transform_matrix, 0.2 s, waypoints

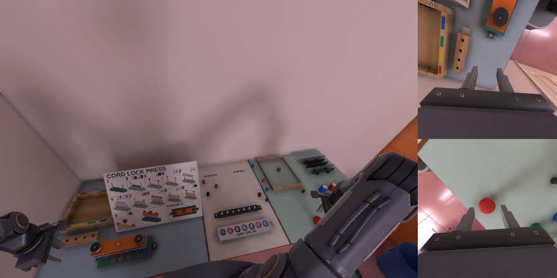R 268 -605 60, 0 0 -100, 87 -50 -1, 56. L 298 486 157, 0 0 -100, -97 -24 0, 40. Base. Camera 56 -15 812, 76 -14 -64, -18 -98 0
right matrix: 0.496 0.868 -0.005 0.268 0.868 -0.496 0.001 -0.605 -0.001 -0.005 -1.000 0.060; gripper: 0.056
left matrix: 0.241 -0.971 0.000 0.298 -0.971 -0.241 0.004 0.486 -0.004 -0.001 -1.000 0.157; gripper: 0.040
base: 0.000 0.000 0.000

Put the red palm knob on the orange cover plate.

right matrix: 0.497 0.868 -0.005 0.267 0.868 -0.497 0.001 -0.604 -0.001 -0.005 -1.000 0.034
left matrix: 0.241 -0.971 0.000 0.298 -0.971 -0.241 0.003 0.486 -0.003 -0.001 -1.000 0.157
